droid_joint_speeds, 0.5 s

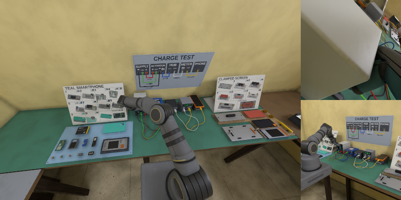R joints -13 61 36 64 -63 91 143, 534 173 48, 9 -1 -100, 6 -100 1, 6, tips 13 30 104, 21 49 106, 5 48 106. Torso joints 514. Base. Head -6 44. Camera 21 151 690, 72 -7 -70, -10 -99 0

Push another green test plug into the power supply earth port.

[0.01, -0.05, 0.01, 0.05, 0.02, 0.01, 0.01, 0.86, -0.009, -0.054, 0.024, 0.003, 0.027, 0.007, 0.001, 0.029, 0.012, 0.000, 0.000, 0.000, 0.000, 0.00, 0.00]
